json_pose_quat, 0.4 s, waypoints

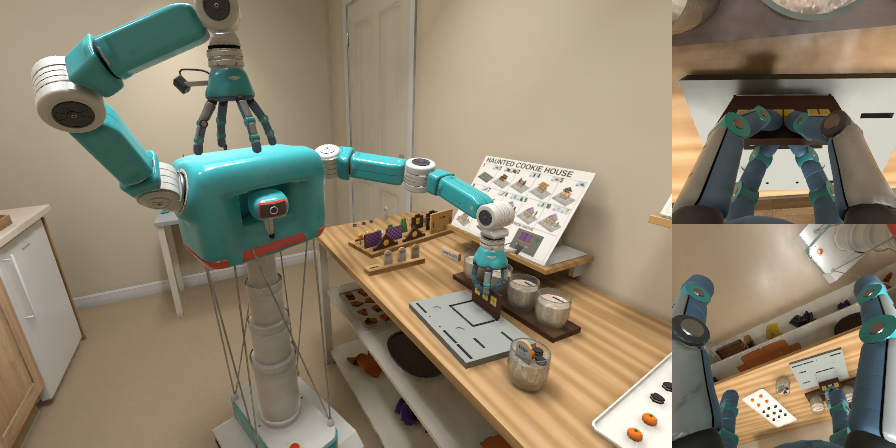R 372 -195 531, 0 0 -100, 0 100 0, 126, tips 0 -73 123, 72 0 123, 0 72 123, -72 0 123. L 599 373 84, 1 -2 -100, 93 37 0, 10, tips 0 11 123, 12 0 123, 0 -12 123, -12 0 123. Base. Camera 992 -479 598, -73 60 -33, 65 76 -5
{"right": {"position": [0.372, -0.195, 0.531], "rotation": [0.000, 0.000, 1.000, 0.000], "gripper": 0.126, "thumb": [0.000, -0.073, 0.123], "index": [0.072, 0.000, 0.123], "middle": [0.000, 0.072, 0.123], "ring": [-0.072, 0.000, 0.123]}, "left": {"position": [0.599, 0.373, 0.084], "rotation": [0.011, 0.562, 0.827, -0.006], "gripper": 0.010, "thumb": [0.000, 0.011, 0.123], "index": [0.012, 0.000, 0.123], "middle": [0.000, -0.012, 0.123], "ring": [-0.012, 0.000, 0.123]}, "base": [0.000, 0.000, 0.000]}

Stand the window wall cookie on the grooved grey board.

{"right": {"position": [0.372, -0.196, 0.531]}, "left": {"position": [0.599, 0.373, 0.081], "gripper": 0.000, "thumb": [0.000, 0.006, 0.120], "index": [0.006, 0.001, 0.121], "middle": [0.000, -0.006, 0.120], "ring": [-0.006, 0.001, 0.121]}}
